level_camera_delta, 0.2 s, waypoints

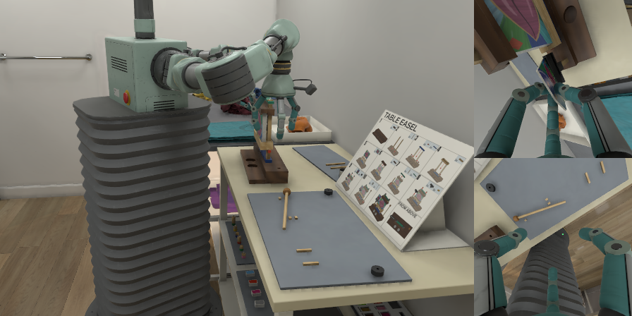R 113 288 1074, 0 100 0, -83 0 -56, 93, tips 0 -54 147, 47 27 147, -47 27 147. L 69 356 1679, 48 87 -12, -87 47 -12, 2, tips 0 10 147, 8 -5 146, -7 -4 146. Base. Camera 571, 1 33 94, 100 -2 0

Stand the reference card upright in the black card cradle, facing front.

R501500500500500500501t500500500i499500500m500500500 L506506500500500504498t500496498i498503499m502504498 B500500499
